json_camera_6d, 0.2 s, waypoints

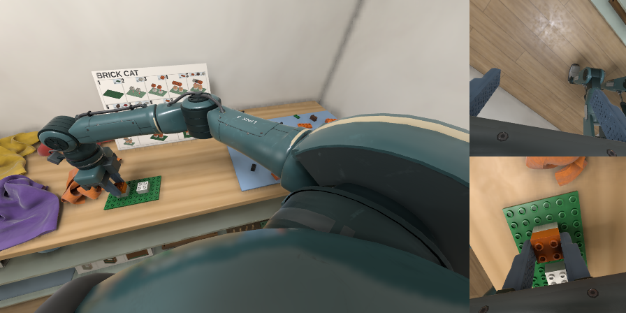R -367 95 490, 0 69 73, -23 -71 67, 31. L -550 298 44, 0 69 72, 72 -50 48, 110. Base. Head -44 46. Camera 463, 0 -69 -72
{"right": {"position": [-0.367, 0.095, 0.490], "rotation": [-0.974, 0.165, -0.155, -0.226, -0.706, 0.671], "gripper": 0.031}, "left": {"position": [-0.550, 0.298, 0.044], "rotation": [-0.693, -0.521, 0.499, 0.721, -0.500, 0.479], "gripper": 0.110}, "base": [0.000, 0.000, 0.000], "head": [-0.767, 0.806]}

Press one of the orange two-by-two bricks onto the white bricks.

{"right": {"position": [-0.367, 0.095, 0.490], "rotation": [-0.974, 0.165, -0.156, -0.227, -0.707, 0.669], "gripper": 0.000}, "left": {"position": [-0.550, 0.298, 0.044], "rotation": [-0.693, -0.521, 0.499, 0.721, -0.500, 0.480], "gripper": 0.110}, "base": [0.000, 0.000, 0.001], "head": [-0.765, 0.806]}
